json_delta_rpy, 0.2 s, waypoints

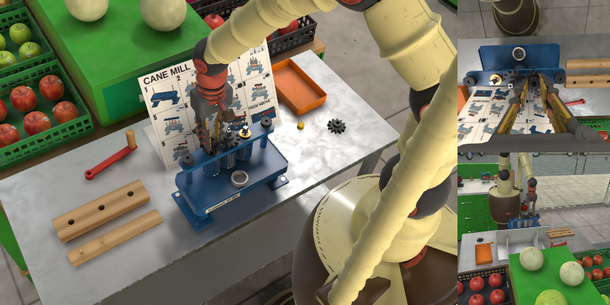R 485 167 255, 0 0 -100, 3 100 0, 26. Base. Camera -171 591 1233, 48 -36 -80, -56 -83 3

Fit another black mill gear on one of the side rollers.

{"arm": {"position": {"x": -0.3, "y": -0.5, "z": -3.7}, "rotation": {"roll": -0.1, "pitch": 0.1, "yaw": -0.5}, "grip": 0.00}, "base": {"forward": 0.1, "left": 0.0, "turn_left": 0.0}}
